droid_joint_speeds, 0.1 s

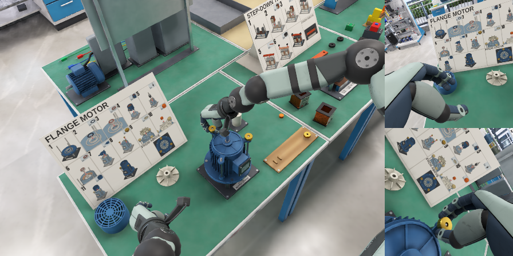R joints 118 13 47 81 37 -1 -30, 632 -75 182, 0 0 -100, 97 22 1, 16, tips 9 23 104, 21 49 105, 5 54 106, -9 36 47. L joints 126 65 59 128 54 24 3, 503 226 228, 22 -46 -86, -90 -43 0, 38, tips 13 -14 104, 20 -65 106, 5 -65 106, -8 -34 56. Torso joints 747. Base. Camera 179 297 902, 53 -35 -77, -64 -76 -10

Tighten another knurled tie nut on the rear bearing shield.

[0.00, 0.00, 0.00, 0.00, 0.00, 0.00, 0.00, 0.99, 0.000, 0.000, 0.000, 0.000, 0.000, 0.000, 0.000, 0.000, 0.000, 0.000, 0.000, 0.000, 0.00, 0.00, 0.00, 0.00, 0.00, 0.00, 0.00, 0.53, 0.000, 0.000, 0.000, 0.000, 0.000, 0.000, 0.000, 0.000, 0.000, 0.000, 0.000, 0.000, 0.000, 0.000, 0.000, 0.00]
